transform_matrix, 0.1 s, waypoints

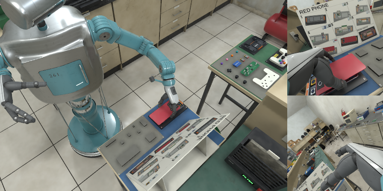R 448 -67 428, 47 85 -23, 84 -51 -19, 96, tips 15 -12 123, 21 106 124, 4 106 125. L 449 412 46, 14 -40 -91, -96 -28 -3, 49, tips 15 -3 124, 15 -89 124, 6 -44 63. Base. Camera 907 107 930, -54 22 -81, 40 91 -2
right matrix: 0.282 0.837 0.469 0.448 0.099 -0.512 0.853 -0.067 0.954 -0.194 -0.227 0.428; gripper: 0.096; thumb: 0.015 -0.012 0.123; index: 0.021 0.106 0.124; middle: 0.004 0.106 0.125
left matrix: 0.243 -0.959 0.143 0.449 -0.873 -0.281 -0.400 0.412 0.424 -0.028 -0.905 0.046; gripper: 0.049; thumb: 0.015 -0.003 0.124; index: 0.015 -0.089 0.124; middle: 0.006 -0.044 0.063
base: 0.000 0.000 0.000

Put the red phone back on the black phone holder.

right matrix: 0.282 0.836 0.470 0.449 0.099 -0.513 0.853 -0.067 0.954 -0.194 -0.228 0.428
left matrix: 0.248 -0.959 0.135 0.436 -0.869 -0.282 -0.407 0.439 0.429 -0.017 -0.903 0.040; gripper: 0.034; thumb: 0.015 -0.015 0.124; index: 0.016 -0.077 0.123; middle: 0.006 -0.045 0.062
